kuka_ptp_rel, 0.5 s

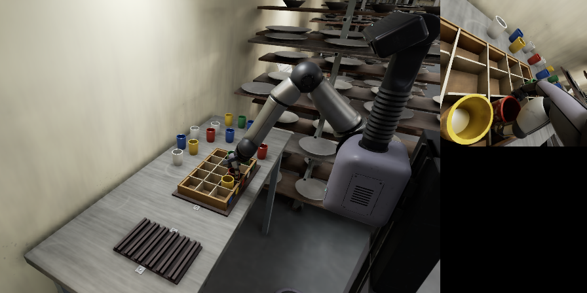R joints 140 -11 15 114 -80 -35 134, 480 -109 65, -2 -2 -100, 71 -70 0, 44, tips 13 7 104, 20 63 105, 6 64 105, -9 36 47. Torso joints 769. Base. Camera 145 703 696, 38 -77 -50, -89 -46 4

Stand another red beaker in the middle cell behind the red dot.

PTP_REL {A1 6.03, A2 4.51, A3 0.51, A4 2.35, A5 3.93, A6 -2.26, A7 -7.11}
GRIP(63.3)
SET_thumb({thumb_x 0.0, thumb_y -5.4, thumb_z 0.1})
SET_index({index_x 0.1, index_y 12.5, index_z 0.1})
SET_middle({middle_x -0.1, middle_y 12.7, middle_z 0.2})
SET_ring({ring_x 0.0, ring_y -2.2, ring_z 5.9})
